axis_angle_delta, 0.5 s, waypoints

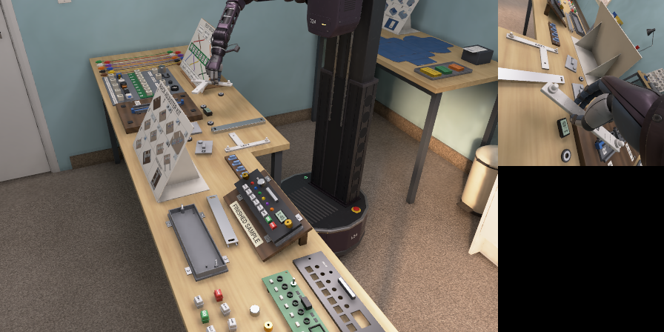R 425 -307 925, -1 0 -100, 85 52 -1, 17, tips 12 23 104, 20 53 105, 5 53 105, -8 33 49, -17 32 45. Base. Camera 1462 1250 1707, -51 -66 -55, -79 62 0

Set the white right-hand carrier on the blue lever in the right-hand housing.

position: 6.8 -8.3 -4.6; rotation: 0.00 -0.01 -1.00 36.3; gripper: 0.2; thumb: 0.2 1.8 -0.6; index: -0.1 -0.9 -0.3; middle: -0.1 -0.9 -0.4; ring: 0.0 0.0 0.0; little: 0.0 0.1 -0.1
base: 0.0 0.0 0.0
